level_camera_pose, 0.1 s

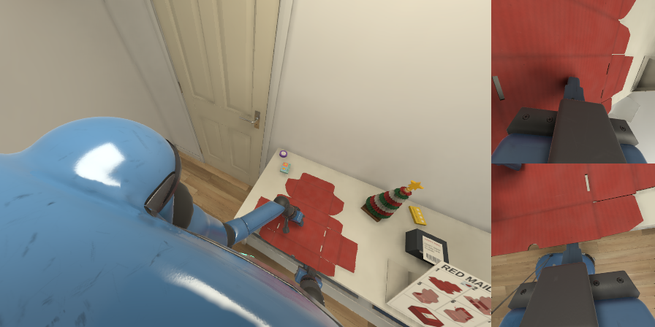R 280 903 63, 26 85 47, 88 0 -48, 0. L 296 895 266, 59 80 -15, 65 -57 -50, 0. Base. Camera 912, 0 80 60, 100 0 0
R570726266526585547588500452000 L574724316559580485565443450000 B500500500

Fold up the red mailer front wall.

R572719269523588542588500452000 L573726315556581484566444450000
